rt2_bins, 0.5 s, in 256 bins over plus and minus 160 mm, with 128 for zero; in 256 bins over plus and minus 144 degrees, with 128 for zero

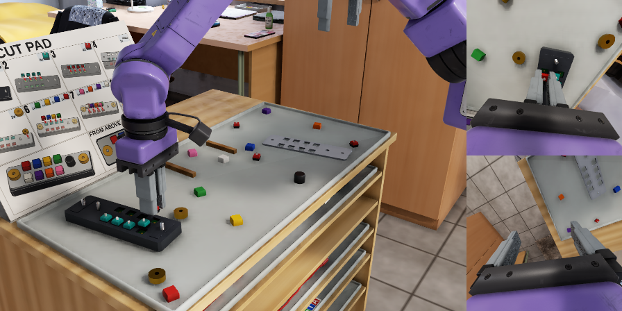R 501 -1 248, 0 0 -100, 0 100 0, 94. L 354 610 59, 0 0 -100, -40 92 0, 12. Base. Camera -256 939 469, 70 -57 -43, -63 -77 -1

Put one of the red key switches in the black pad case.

0 128 128 128 128 128 128 0 129 128 116 128 128 128 254 128 128 128
